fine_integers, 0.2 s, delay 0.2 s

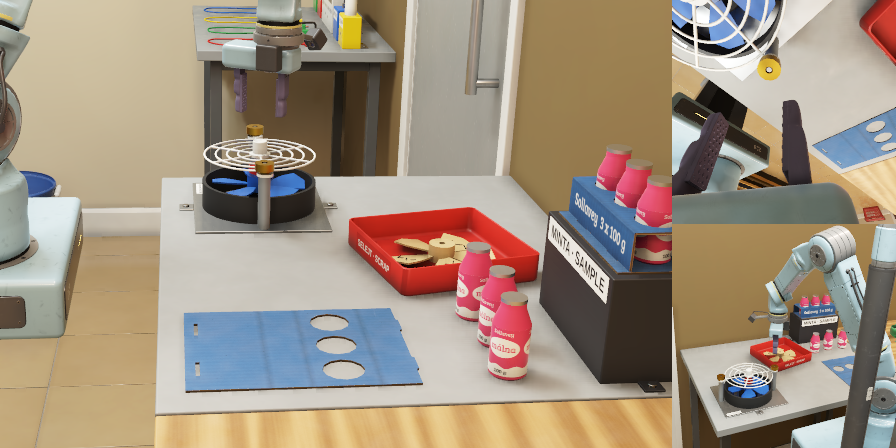R 463 144 187, 0 0 -100, 88 -48 0, 50. Base. Camera 319 -1387 572, 14 93 -34, 99 -14 4
46310,14426,18653,-26988,-16060,15,4998,0,0,0

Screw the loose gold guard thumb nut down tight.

46379,14462,19325,-26997,-16052,47,4999,-1,-5,0
